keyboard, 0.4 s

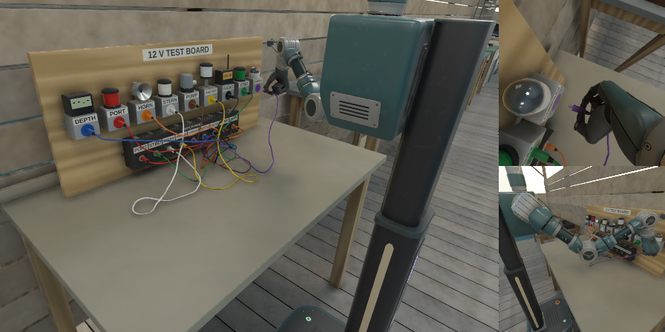R 94 357 1382, -59 80 -13, 55 51 66, 1, tips 18 35 106, 19 56 108, 6 46 62, -10 44 55, -22 42 50. Base. Camera 557, 2 46 89, 100 -5 0

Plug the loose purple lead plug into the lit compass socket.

> a10 r5 w6 i1 e2 j1 x1
